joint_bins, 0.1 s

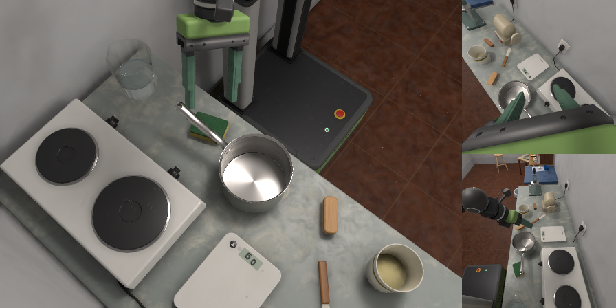R joints 91 5 21 -63 -70, 124 -643 1219, 31 -46 -83, -48 -83 28, 69. Torso joints 932. Camera 397 -910 1852, -25 30 -92, 77 64 -1

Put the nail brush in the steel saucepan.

120 128 127 134 142 153 128
